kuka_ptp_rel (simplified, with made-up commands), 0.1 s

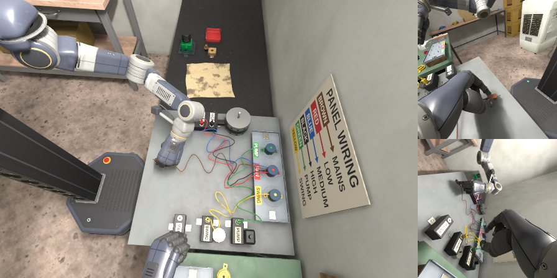R joints 68 61 -63 81 112 -79 -101, 528 -264 174, 53 32 -78, -13 94 30, 10, tips 15 29 124, 15 65 126, 6 43 74, -10 40 66, -21 39 59. L joints 23 56 -70 71 97 -90 -50, 401 10 46, -40 1 -91, 17 98 -6, 1, tips 16 -35 125, 16 -58 126, 7 -44 67, -9 -40 59, -21 -39 53. Torso joints 482. Base. Camera 577 -251 752, 0 46 -89, 100 5 3

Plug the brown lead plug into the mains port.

R: GRIP(10.7)
L: PTP_REL {A1 -1.44, A2 0.64, A3 1.16, A4 1.53, A5 -1.16, A6 2.21, A7 -2.65}
L: GRIP(0.0)
L: SET_index({index_x 0.0, index_y 1.4, index_z -0.5})
L: SET_middle({middle_x 0.0, middle_y -1.1, middle_z -0.2})
